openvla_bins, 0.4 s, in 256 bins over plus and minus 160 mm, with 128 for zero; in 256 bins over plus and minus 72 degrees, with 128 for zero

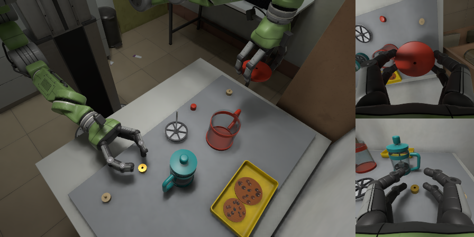R -115 111 565, 79 61 -11, -57 66 -50, 38, tips 18 -27 147, 18 27 146, -18 26 147, -18 -27 147. L 226 -143 590, -3 59 81, 86 -39 32, 74, tips 18 46 147, 18 -44 147, -18 -46 147, -18 45 147. Base. Camera 600, 4 -59 -81

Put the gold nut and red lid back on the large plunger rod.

131 135 135 128 128 128 60 128 133 128 128 122 127 128 123 127 128 133 127 128 128 128 128 128 128 119 128 128 128 128 128 128 128 128 128 128 128 128 128 128 128
